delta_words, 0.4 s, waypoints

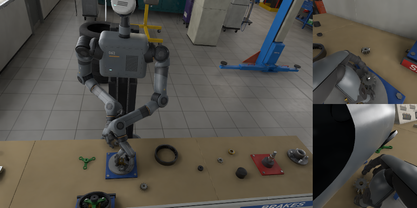R -122 1021 875, 51 80 -31, -62 9 -78, 35, tips 17 11 124, 27 82 125, 6 44 75, -13 40 67. L -56 996 692, -24 84 -49, -94 -8 33, 31, tips 17 -13 123, 26 -78 125, 6 -44 74, -13 -40 66. Base. Camera 1034, 8 62 78, 99 -13 0

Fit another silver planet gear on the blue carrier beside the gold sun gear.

R down 1 close 20t500514500i499485500m500500500r500500499 L right 0 close 3t500498500i500501500m500500501r500500501 B500500500
